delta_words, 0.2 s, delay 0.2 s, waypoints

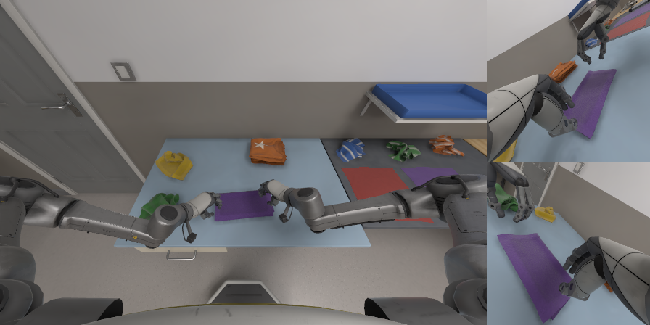R 98 638 359, -17 97 16, -55 -22 80, 28, tips 15 29 134, 25 72 136, 6 73 135, -11 73 131. L -123 644 308, 19 96 19, -56 26 -79, 25, tips 16 -32 133, 24 -71 135, 6 -76 135, -12 -75 131. Base. Head 0 48. Camera 1498, 0 74 67, 100 0 0

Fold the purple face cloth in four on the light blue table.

R left 35 up 5 away 26 tipnear 3 ccw 14 tipright 4 open 1t500500500i500499500 L right 1 up 3 away 4 tipnear 4 cw 12 tipleft 4 open 2t499503501i500498500m500503500r501502500 B500501500
